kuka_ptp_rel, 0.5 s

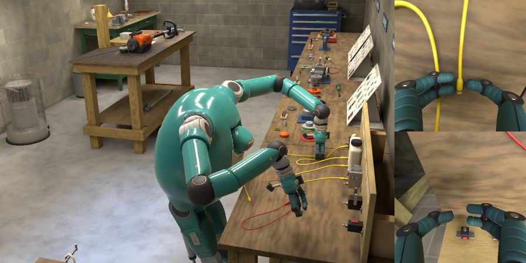R joints 37 78 -17 129 64 -91 -39, 438 -346 104, 41 -10 -90, 2 99 -10, 21, tips 0 -20 129, 12 18 130, -12 18 130. L joints 71 75 -70 102 86 -76 -40, 457 326 -1, 1 0 -100, -13 99 0, 20, tips 0 19 129, 12 -18 130, -12 -18 130. Torso joints 471. Base. Camera 520 -1679 954, -30 88 -38, 95 31 -3

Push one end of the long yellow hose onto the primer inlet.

R: PTP_REL {A1 0.04, A2 0.04, A3 0.04, A4 0.05, A5 0.04, A6 -0.03, A7 0.04}
R: GRIP(20.9)
L: PTP_REL {A1 0.12, A2 0.03, A3 0.07, A4 0.02, A5 0.07, A6 -0.10, A7 0.01}
L: GRIP(9.8)
L: SET_thumb({thumb_x 0.0, thumb_y -5.8, thumb_z -0.4})
L: SET_index({index_x 0.0, index_y 5.1, index_z -0.3})
L: SET_middle({middle_x 0.0, middle_y 6.2, middle_z -0.9})
